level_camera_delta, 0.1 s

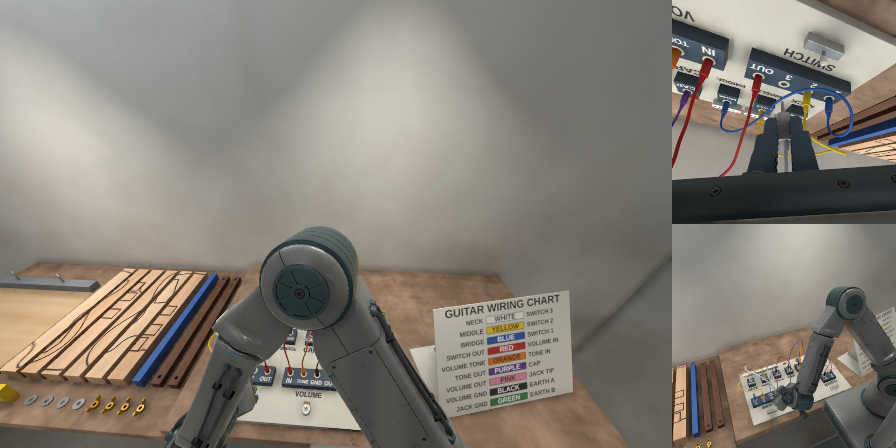R -236 633 263, -10 72 68, -92 19 -34, 11. Base. Camera 769, 0 53 85, 100 0 0

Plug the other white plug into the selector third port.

R512534502500506512490 B500500500
